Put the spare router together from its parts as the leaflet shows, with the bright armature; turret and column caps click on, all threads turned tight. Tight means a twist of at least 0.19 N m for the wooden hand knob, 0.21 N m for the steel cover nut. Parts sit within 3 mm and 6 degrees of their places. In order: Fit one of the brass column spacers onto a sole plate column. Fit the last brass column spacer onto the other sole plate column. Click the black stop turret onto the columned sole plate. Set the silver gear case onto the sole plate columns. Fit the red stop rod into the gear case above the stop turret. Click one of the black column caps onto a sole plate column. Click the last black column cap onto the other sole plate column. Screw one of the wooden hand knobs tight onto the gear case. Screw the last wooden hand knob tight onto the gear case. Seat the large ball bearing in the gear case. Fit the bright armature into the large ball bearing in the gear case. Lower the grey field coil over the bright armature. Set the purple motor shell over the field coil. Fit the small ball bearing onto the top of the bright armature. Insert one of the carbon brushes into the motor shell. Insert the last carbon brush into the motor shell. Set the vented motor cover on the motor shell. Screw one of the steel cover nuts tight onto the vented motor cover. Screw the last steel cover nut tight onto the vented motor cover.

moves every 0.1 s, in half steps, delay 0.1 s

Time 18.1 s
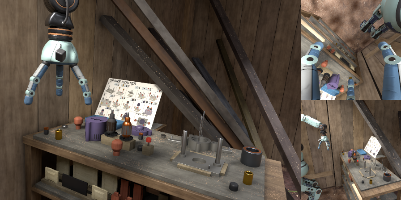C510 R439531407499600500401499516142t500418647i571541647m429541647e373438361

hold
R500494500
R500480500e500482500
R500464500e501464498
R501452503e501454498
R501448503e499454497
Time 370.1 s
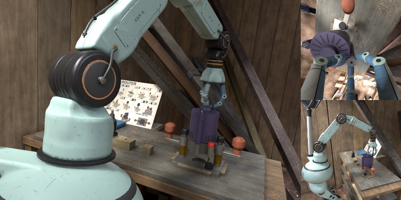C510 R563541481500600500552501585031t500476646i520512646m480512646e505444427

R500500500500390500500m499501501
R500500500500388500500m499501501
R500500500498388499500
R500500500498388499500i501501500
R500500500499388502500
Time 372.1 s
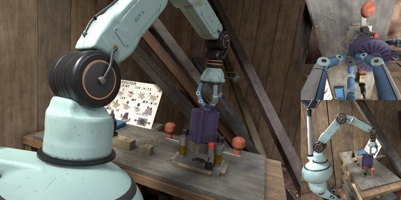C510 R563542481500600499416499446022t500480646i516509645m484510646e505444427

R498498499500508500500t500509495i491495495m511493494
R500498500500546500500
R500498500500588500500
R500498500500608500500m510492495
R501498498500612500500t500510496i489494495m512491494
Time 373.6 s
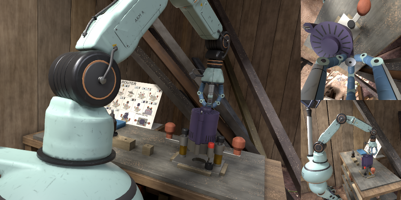C510 R563542481500600499547501588021t500481646i515509645m485510645e505444427

R498498499500612500500
R498498499500612500500
R498498499500612500500m514487491
R498498499500612500500
R498498499500612500500
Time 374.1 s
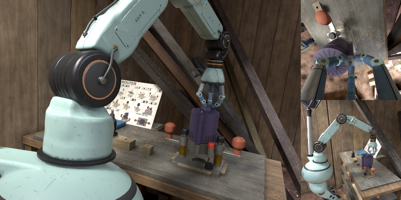C510 R563542481499600499599501514021t500481646i515509645m485510645e505444427

R497498501501612498500
R497498501501612498500
R497498501500610500500
R497498501500612500500
R497498501500612500500
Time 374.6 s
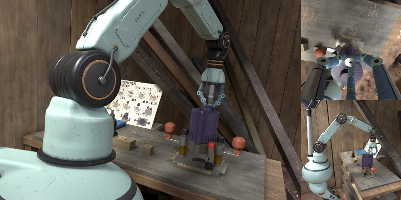C510 R563542481499600499554499416021t500481646i515509645m484510645e505444427

R497498501501612498500
R497498501501612498500t500510496i490493495m511490494
R497498501500614500500t500503498i496498498m504497498
R499498502500604500500t500499500i501501500m499501500
R499498502500564500500t500498500i502502500m497502500
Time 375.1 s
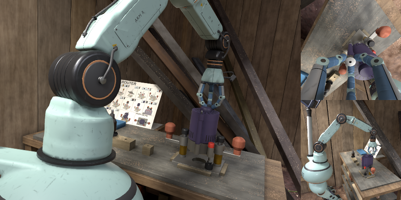C510 R563542481499600499464499407022t500479646i516509645m484510646e505444427

R500498500500524500500t500498500i502502500m497501500
R500500500500504500500
hold
R500500500500492500500i501501500m498501500
R500500500500456500500t500499500i502502500m498501500
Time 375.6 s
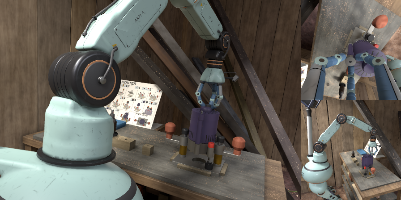C510 R563542481499600499447499415028t500477646i519511645m481511646e505444427

R500500500500418500500i503502501m497501501
R500500500500400500500t500498501
R500500500500396500500
R500500500500394500500
R500500500500394500500
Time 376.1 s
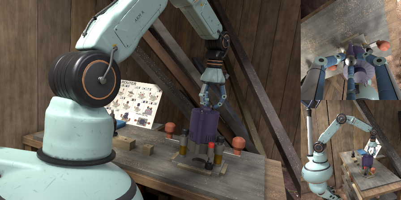C510 R563542481500600499524499403034t500475647i521513646m478512647e505444427

R500500500499396502500
R500500500499396502500
R500500500500396500500
R500500500500396500500
R500500500500396500500
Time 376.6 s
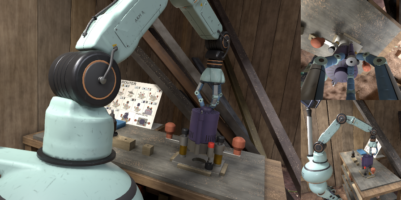C510 R563542481500600499594500465034t500474647i521513646m478512647e505444427

R500500500499396502500
R500500500499396502500
R500500500500396500500
R500500500500396500500
R500500500500396500500
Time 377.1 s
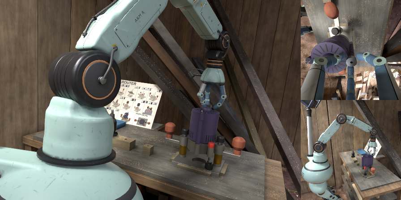C510 R563542481500600499582501558034t500474647i521513646m478512647e505444427

R500500500499396502500
R500500500499398502500
R500500500500396500500
R500500500500396500500
R500500500500396500500
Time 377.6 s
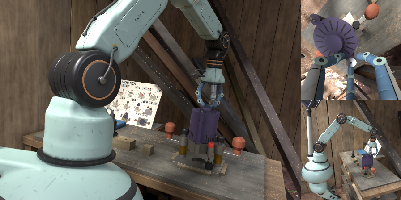C510 R563542481500600499498501600034t500474647i521513646m478512647e505444427

R500500500500396500500
R500500500500396500500
R500500500500396500500
R500500500500396500500
R500500500500394500500
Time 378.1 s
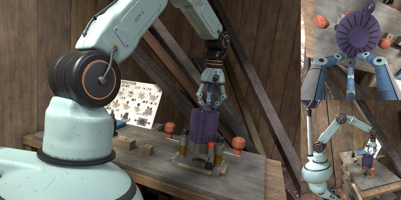C510 R563542481500600499416500555034t500474647i521513646m478512647e505444427

R500500500500396500500
R500500500500398500500
R500500500500396500500
R500500500498402499500
R500500500500438500500
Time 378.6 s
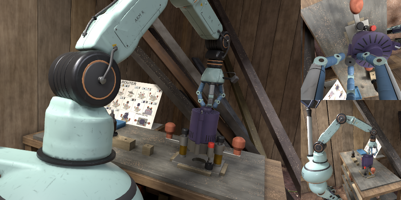C510 R563542481500600499407499462034t500474647i521513646m478512647e505444427

R500500500500478500500
hold
Rt500507500i496497501m506497500
Rt500503499i499499500m502499499
Rt500507497i492495496m509495496
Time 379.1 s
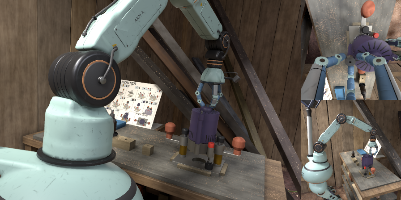C510 R563542481500600499416499446029t500478647i520512647m481511647e505444427

Rt500501500i495497500m505497500
Rt500499501i497499501m502499501
Rt500503499i498499499m503499499
Rt500510495i490494494m510494494
Rt500515493i484490490m516490490
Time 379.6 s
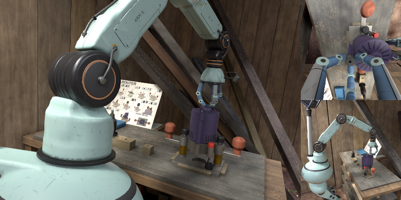C510 R563541481500600499416499446023t500479646i517510646m484509646e505444427

R500500500500508500500
R500498500500546500500
R502498501500586500500
R502498501500606500500
R500498500500612500500
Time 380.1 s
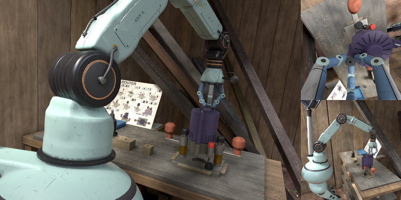C510 R563542481500600499401499487020t500480646i516509645m485510645e505444427

R501498498500612500500
R501498498500612500500
R501498498500612500500
R501498498500610500500m513488491
R501498498500612500500
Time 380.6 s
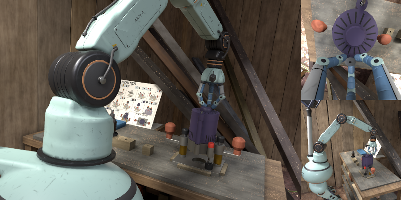C510 R563542481499600499438500579020t500480646i516509645m485510645e505444427

R501500498500612500500
R501500498500610500500
R501498498500612500500
R499498497500612500500
R498500499500612500500
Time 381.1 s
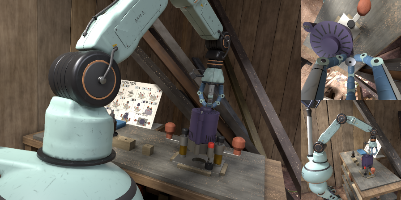C510 R563542481499600499547501588020t500480646i515509645m485509645e505444427

R498500499500610500500
R498500499500612500500
R498498499500612500500
R498498499500612500500
R497500501500612500500
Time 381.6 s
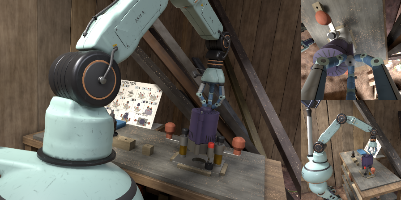C510 R563542481499600499600501504020t500480646i515509645m485509645e505444427

R497500501500612500500
R497498501500610500500m513487491
R497498501500610500500
R497498501500612500500
R497498501500612500500
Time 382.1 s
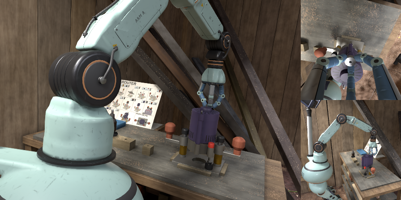C510 R563542481499600499562500422020t500480646i515509645m485509645e505444427

R497498501500612500500
R497498501501612498500t500510496i489493494m510491494
R497498501499610497500t500503499i496497498m503497498
R499498502500604500500t500499500i501501500m499501500
R499498502500566500500t500497500i502502500m497502500
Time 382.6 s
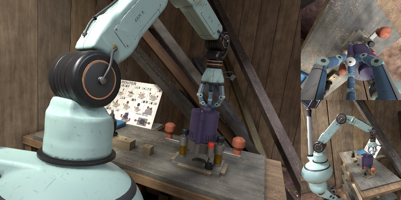C510 R563542481500600499457499410023t500479646i517509646m484510645e505444427

Ri502502500m497501500
R500500500500504500500
R500500500i502501500m498501500
R500500500500492500500t500499500i502501500m497501500
R500500500500454500500t500498500i502501501m497501501
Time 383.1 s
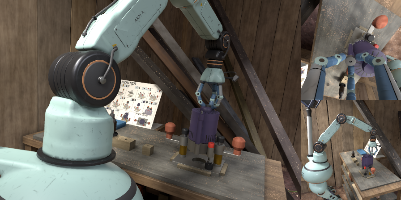C510 R563542481500600499448499415029t500477646i519511646m481512645e505444427

R500500500500412500500i502501501
R500500500499392502500
R500500500499388502500
R500500500500388500500m499500500
R500500500500388500500
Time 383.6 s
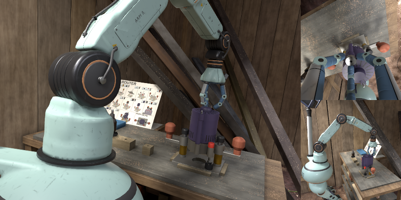C510 R563542481499600499530499404033t500475646i521512647m479512646e505444427

R500500500500388500500
R500500500500388500500
R500500500500388500500
R500500500499388502500
R500500500499388502500
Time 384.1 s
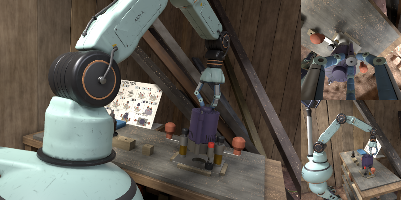C510 R563542481500600499597500477034t500475646i521512647m478512646e505444427

R500500500500388500500
R500500500500388500500
R500500500500390500500
R500500500499388502500
R500500500499388502500
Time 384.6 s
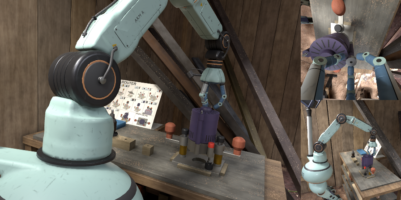C510 R563542481500600499569501573034t500475646i521512647m478512646e505444427

R500500500500388500500
R500500500500388500500
R500500500500390500500
R500500500500390500500
R500500500500390500500
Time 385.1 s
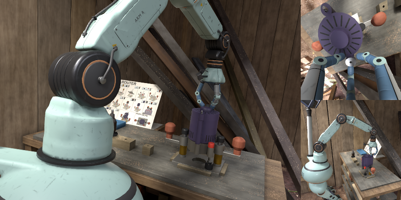C510 R563542481500600499472500596034t500475646i521512647m478512646e505444427

R500500500500388500500
R500500500500388500500
R500500500500386500500
R500500500500388500500
R500500500498390499500
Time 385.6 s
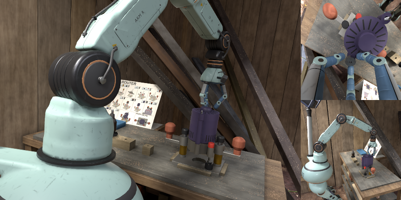C510 R563542481499600500403500524034t500475646i521512647m478512646e505444427

R500500500498388499500
R500500500500396500500
R500500500500436500500
R500500500500476500500
hold
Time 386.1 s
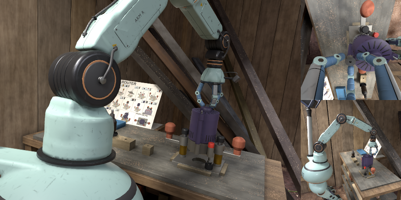C510 R563542481500600499416500446034t500475646i521512647m478512646e505444427

Rt500505500i495497500m505498500
Rt500504500i497498499m503499499
Rt500509496i487492494m513493494
Rt500499500i496498500m504498500
Rt500499501i501501501m498501502
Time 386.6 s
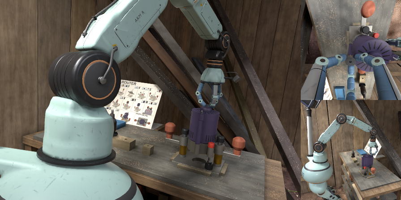C510 R563542481500600499416499446023t500479645i517509646m484510645e505444427

Rt500509497i489494495m509495496
Rt500519491i478487485m521488486
hold
R500500500500506500500t500515493i481489488m518489489
R500498500500542500500i481490489
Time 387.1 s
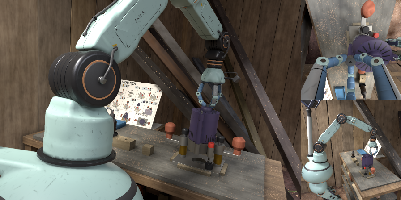C510 R563542481500600499415499447020t500481645i516508645m484509645e505444427

R500498500500580500500i481491489
R500498500500596500500
R500498500500600500500t500517492i478489487m520487487
R500498500500602500500t500519490i475488484m523486484
R500498500500602500500t500522488i472486481m526484481
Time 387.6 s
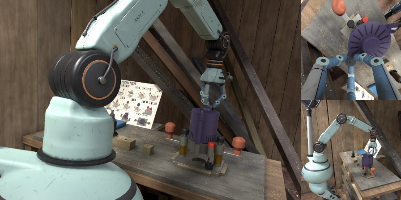C510 R563542481500600499402500520020t500481645i516508645m485509645e505444427

R500498500500602500500
R500498500500602500500t500521488
R500498500500600500500i472487481
R500498500500602500500
R501498498500602500500
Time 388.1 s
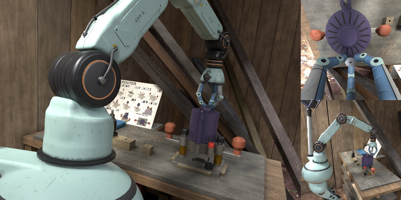C510 R563542481499600499459501591020t500482645i515508645m485510645e505444427

R501498498500602500500
R500498500500600500500
R500498500500600500500
R501498498500602500500
R501498498500602500500
